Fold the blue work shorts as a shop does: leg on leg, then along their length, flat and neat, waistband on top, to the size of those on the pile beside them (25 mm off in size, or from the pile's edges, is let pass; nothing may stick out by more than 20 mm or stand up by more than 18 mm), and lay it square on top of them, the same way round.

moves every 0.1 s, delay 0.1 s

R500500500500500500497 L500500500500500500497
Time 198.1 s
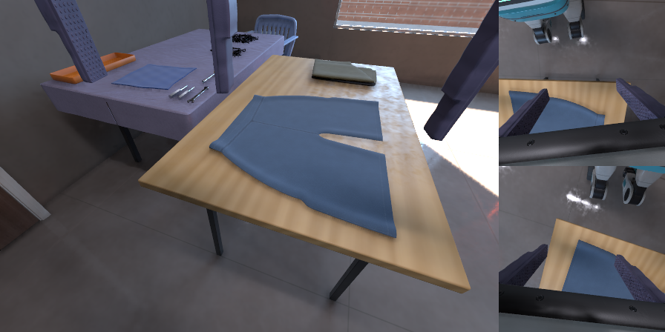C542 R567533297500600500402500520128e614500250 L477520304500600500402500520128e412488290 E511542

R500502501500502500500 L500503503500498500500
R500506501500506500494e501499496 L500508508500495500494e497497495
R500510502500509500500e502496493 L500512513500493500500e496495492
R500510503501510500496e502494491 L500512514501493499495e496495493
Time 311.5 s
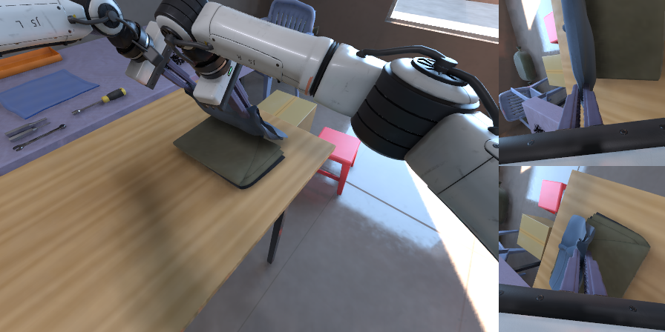C549 R498581364530587539465548420008e541533299 L459581394537579549452561437007e400519295 E503549

R492512488494499504500 L491512488496500504500
R492512489494499504500 L492512489496500503500
R492511490495499503500 L492513490496500503500
R493511490495499503500 L493512491496500503500
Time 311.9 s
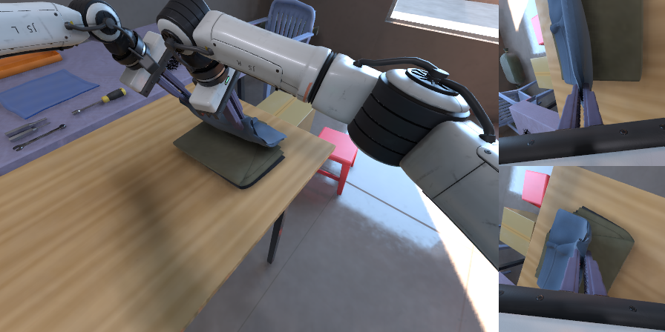C549 R494586360525591533464540416008e541536299 L456585390534583544449556434007e398519294 E503549

R494511491496499503500 L494510492497500503500
R496508494497499502500 L495508494497500502500
R498503497 L497504497
hold
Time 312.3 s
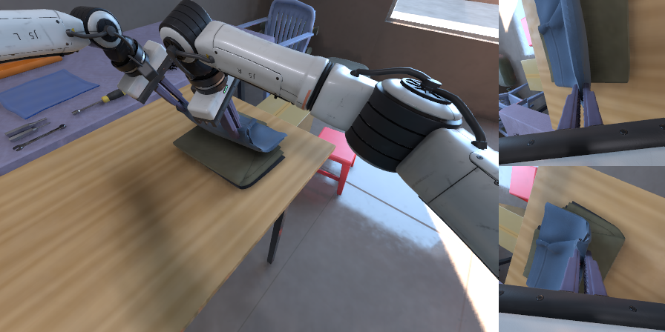C549 R492590357521594528464534413008e541538299 L453590386531586540447550432007e397519294 E503549

R500500499 L500500500
Le502496500
hold
hold
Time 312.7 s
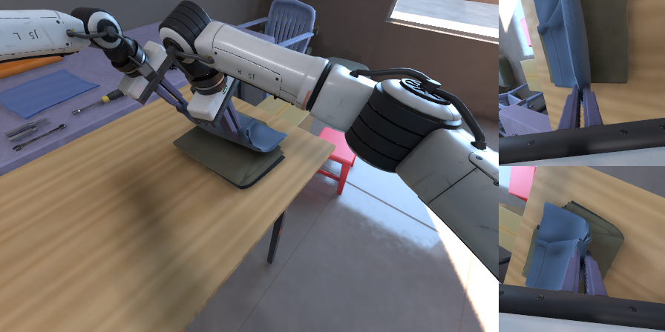C549 R492590356521594527464533413008e541538299 L453590386531587540447550431007e398519294 E503549

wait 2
R498503497499500500500 L498503497
R496507494498500501500 L495507494501500500500
R494510492498500501500 L493510492
R493511491498499501500 L493511491501500499500
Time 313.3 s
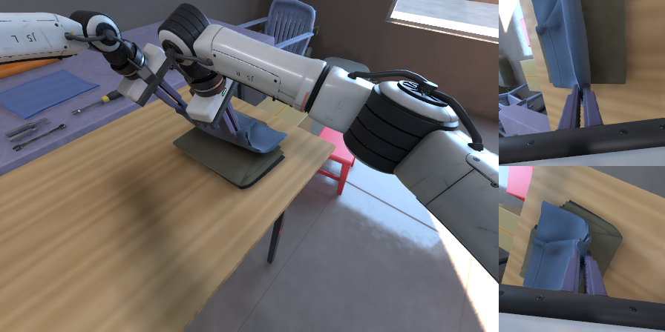C549 R491591355521594526464532413008e540539299 L452591385531586540447550432007e396519293 E503549

R493512490498499502500e499514499 L493512491502500499500
R493513490497499502500e498519497 L493513491502500499500
R493514490497499502500e496518497 L492515490502500498500
R492515490497500502500e496514497 L492516490503499498500
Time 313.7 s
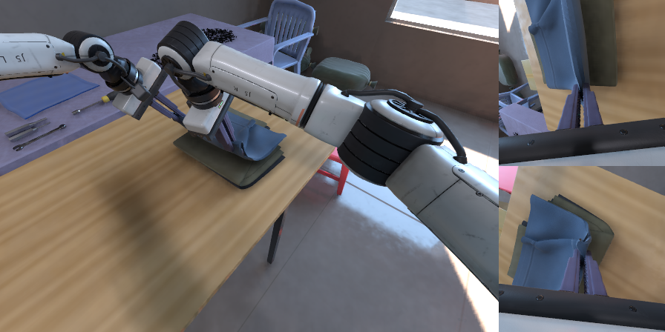C549 R488597351518596523464528411008e540545298 L449597381532585542448553433007e391521289 E503549

R493515491e495513497 L493516491503500498500
R494514492498500502500e496514497 L494514492503500498500
R495513493497500502500 L495513493502500498500
R496511494 L496511495502500498500
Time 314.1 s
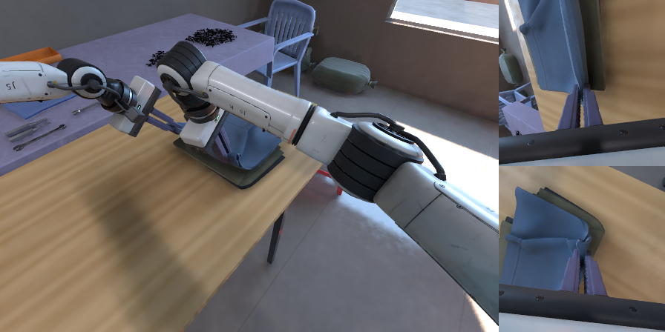C549 R485604347515597520463524410008e538551296 L446604377535581546450558436007e385524285 E503549

R497509495498500501500 L497509496
R498507496 L497507497501500500500
R499506498499500501500 L498506498501500500500
R499505498499500501500 L499505498501500499500
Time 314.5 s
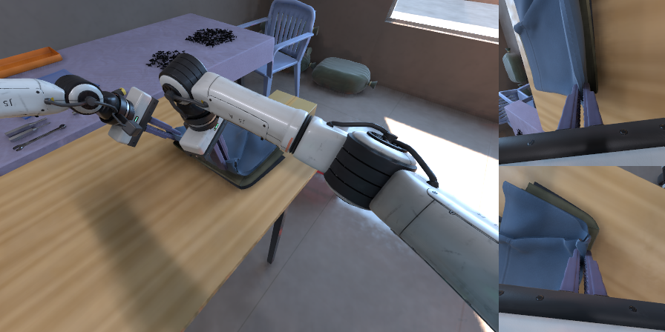C549 R483608345514597517463521410008e538554296 L445608375537579548452561437007e383526283 E503549

L499503499
hold
hold
R500500498498500501500 L499500498
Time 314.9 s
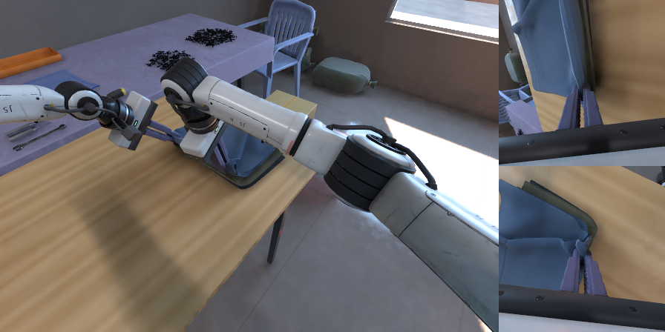C549 R483610345513598517463521410008e538555296 L444610375538579549452562438007e382527283 E503549

R499500496497500502500 L499500496
R499500494496500503500 L499501495
R499501494496501503500 L499501495
R499501494497501503500 L499501495e496504496
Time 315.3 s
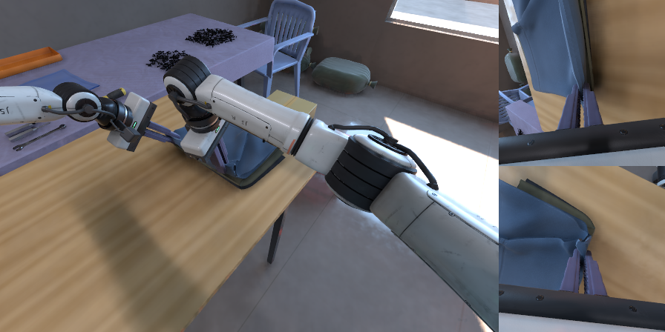C549 R483610344511598514462517409008e539555296 L444610373538579549452562438007e381527282 E503549

R499501495497501502500 L499501495e495506495
R499500497498500501500e499504498
hold
hold
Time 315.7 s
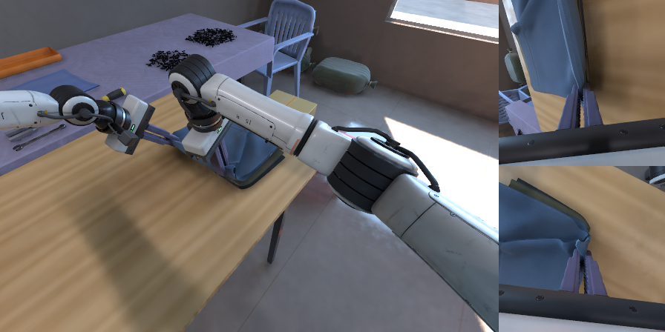C549 R483610342508599510460512409008e539556295 L444610371538579549452562438007e380528280 E503549

L500500500
L500500500500500500505
hold
R500500499500500501507 L500500500500500500508
hold
L499499500
